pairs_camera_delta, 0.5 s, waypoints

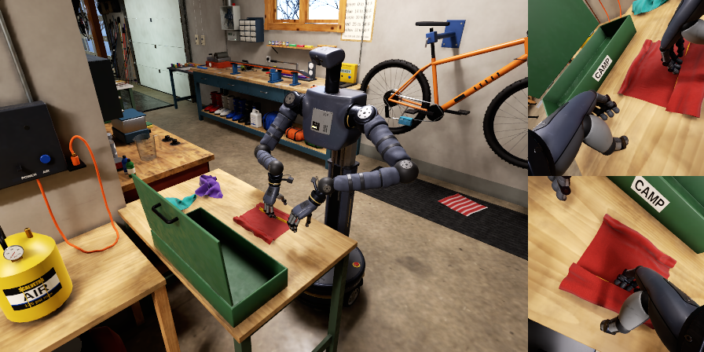R 77 168 1589, 40 67 62, -64 69 -33, 75, tips 15 2 125, 21 92 126, 4 92 125, -12 92 122, -27 90 109. L 158 216 1392, 4 86 50, 98 -13 15, 47, tips 15 -16 124, 21 -78 125, 4 -78 125, -13 -78 122, -28 -80 110. Base. Camera 926, -2 -89 -46

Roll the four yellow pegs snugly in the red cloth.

R: position x=+0 y=+0 z=+0 grip=-1 thumb thumb_x=+0 thumb_y=+0 thumb_z=+0 index index_x=+0 index_y=+0 index_z=+0 middle middle_x=+0 middle_y=-1 middle_z=+0 little little_x=-1 little_y=+3 little_z=-1 | L: position x=-42 y=+7 z=+15 rotation rx=+3.0 ry=+17.1 rz=+8.5 grip=+6 thumb thumb_x=+1 thumb_y=+3 thumb_z=+0 index index_x=+0 index_y=-2 index_z=+0 middle middle_x=+0 middle_y=-3 middle_z=+0 ring ring_x=+0 ring_y=-3 ring_z=+0 little little_x=+0 little_y=-3 little_z=+0 | base forward=+0 left=+0 turn_left=+0.0
